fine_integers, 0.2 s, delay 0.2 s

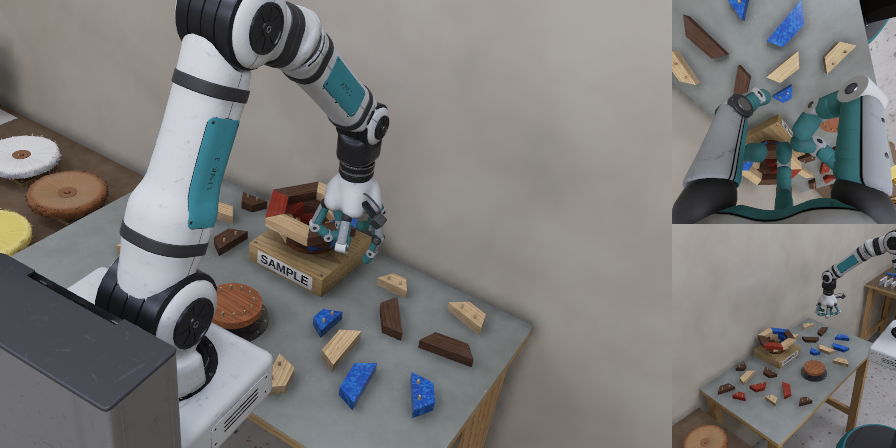R 519 -21 248, 0 0 -100, 0 100 0, 31, tips 0 -39 153, 26 -8 108, 9 13 118, -9 13 119, -25 -9 108. Base. Camera -442 -505 1048, 72 39 -58, 52 -85 8
51869,-2067,24783,2,-31397,26,3122,0,-3923,15341,2570,-817,10823,934,1284,11846,-922,1274,11853,-2533,-858,10832,0,0,0

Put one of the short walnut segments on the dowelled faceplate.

51879,-2068,24768,8,-31410,18,3810,0,-4452,15032,2584,-814,10815,1098,1459,12553,-1078,1454,12555,-2580,-868,10855,0,0,0
